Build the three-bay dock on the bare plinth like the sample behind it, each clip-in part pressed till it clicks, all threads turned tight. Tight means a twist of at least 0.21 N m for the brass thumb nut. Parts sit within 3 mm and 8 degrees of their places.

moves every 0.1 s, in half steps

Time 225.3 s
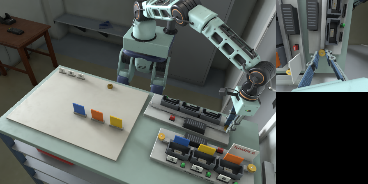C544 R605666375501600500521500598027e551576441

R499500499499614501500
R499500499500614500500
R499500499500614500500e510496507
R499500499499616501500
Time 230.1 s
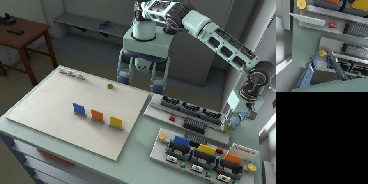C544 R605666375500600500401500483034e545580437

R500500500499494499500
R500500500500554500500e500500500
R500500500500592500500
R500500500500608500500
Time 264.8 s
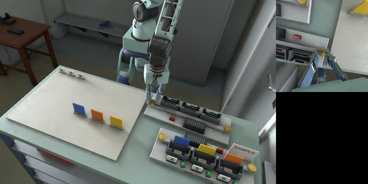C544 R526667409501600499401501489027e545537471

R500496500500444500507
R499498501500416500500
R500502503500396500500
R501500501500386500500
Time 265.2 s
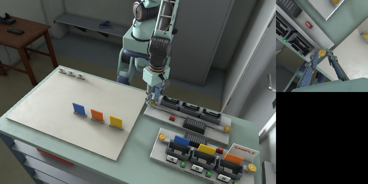C544 R526667409501600499429500430034e539535471

R500500500500382500500
R500500500500384500500
R500500500500386500500
R500500500500384500500
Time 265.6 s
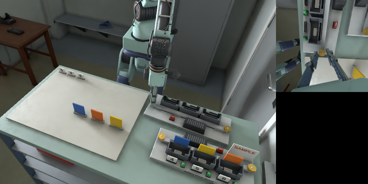C544 R526666409500600499508499400034e532533470

R500500500500384500500
R500500500500384500500
R500500500500384500500
R500500500500384500500
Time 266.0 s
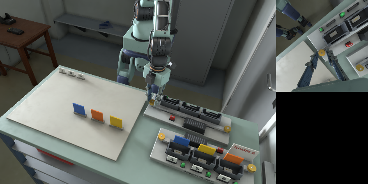C544 R526666409500600499581499442034e525532470

R500500500500384500500
R500500500500384500500e476502498
R500500500501384499500
R500500500500386500500
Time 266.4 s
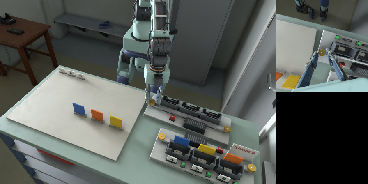C544 R526666409501600499597500524034e519532469

R499500501500384500500
R501500501500384500500
R500502500500384500500
R500502500500384500500
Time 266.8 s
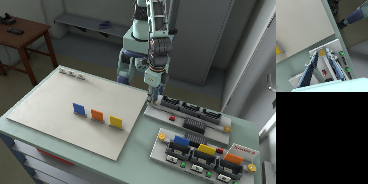C544 R526667409500600499544501590034e512533468

R500500500500384500500
R500500500500386500500
R500500500500384500500
R500500500500382500500
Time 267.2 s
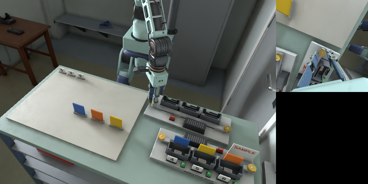C544 R526666409500600499460501592034e504534467

R500500500500388500500
R500500500500406500500
R500500500500436500486
R500500500500496500500
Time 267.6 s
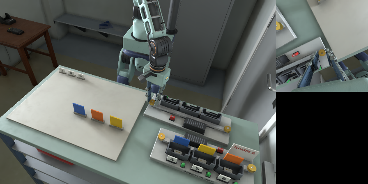C544 R526666409500600499416501555028e498536467

R500500500500554500500
R500500500500590500500
R500500500500608500500
R500500500500614500500
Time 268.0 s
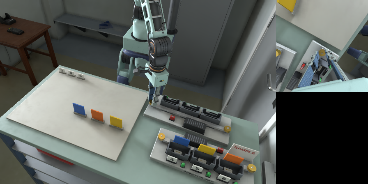C544 R526667409501600499470501595027e503534467

R500500500500614500490
R500500500500614500500
R500500500500614500500
R500500500500616500500
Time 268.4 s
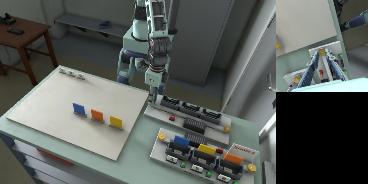C544 R526667409501600499552501585027e510533468

R500500500501616501500
R500500500501614501500
R500500500500616500500
R500500500500616500500
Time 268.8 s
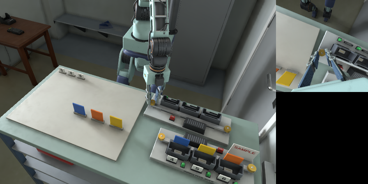C544 R526667409500600499599500516027e517532469

R500500500500616500500
R500500500500614500500
R500500500500614500500
R500500500500616500500
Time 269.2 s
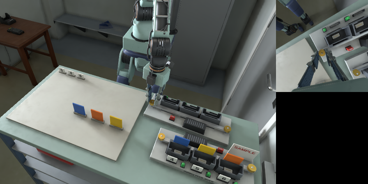C544 R526667409501600499577499436027e524533469

R500500500500614500500
R500500500500614500500
R500500500501614501500
R500500500501616501500
